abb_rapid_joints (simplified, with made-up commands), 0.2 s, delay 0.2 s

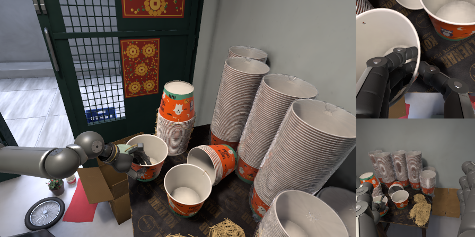R joints 51 23 -3 144 -84 -20 -161, 465 -13 644, 56 82 -7, 83 -56 0, 126, tips 0 -75 145, 23 74 147, 0 74 147, -23 74 147. L joints -2 -7 13 115 73 -54 28, 434 485 135, 33 57 -75, 60 -74 -31, 0, tips 0 10 144, 23 -5 146, 0 -4 146, -23 -8 146. Torso joints 791. Camera 738 102 716, -35 73 -59, 87 48 8
T_ROB_R: MoveAbsJ [51.2,23.1,-2.8,144.1,-83.8,-20.4,-160.9], v10, fine, tool0;
T_ROB_R: g_MoveTo 126.1;
T_ROB_R: Set_thumb [0.0,-75.3,145.1];
T_ROB_R: Set_index [23.0,73.6,146.7];
T_ROB_R: Set_middle [0.0,73.6,146.7];
T_ROB_R: Set_ring [-23.0,73.6,146.7];
T_ROB_L: MoveAbsJ [-1.9,-6.9,13.4,114.5,72.7,-54.2,27.9], v10, fine, tool0;
T_ROB_L: g_MoveTo 0.0;
T_ROB_L: Set_thumb [0.0,10.2,144.1];
T_ROB_L: Set_index [23.0,-4.8,146.4];
T_ROB_L: Set_middle [0.0,-4.1,146.1];
T_ROB_L: Set_ring [-23.0,-7.9,146.3];
Set_torso [791.5];

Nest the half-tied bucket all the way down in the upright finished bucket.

T_ROB_R: MoveAbsJ [51.3,23.1,-2.9,144.1,-83.8,-20.4,-160.8], v10, fine, tool0;
T_ROB_L: MoveAbsJ [-0.6,-7.9,13.4,114.6,75.1,-52.2,23.9], v30, fine, tool0;
T_ROB_L: g_MoveTo 0.6;
T_ROB_L: Set_thumb [0.0,4.3,141.3];
T_ROB_L: Set_index [23.0,0.6,144.2];
T_ROB_L: Set_middle [0.0,-1.0,144.9];
T_ROB_L: Set_ring [-23.0,-3.1,144.3];
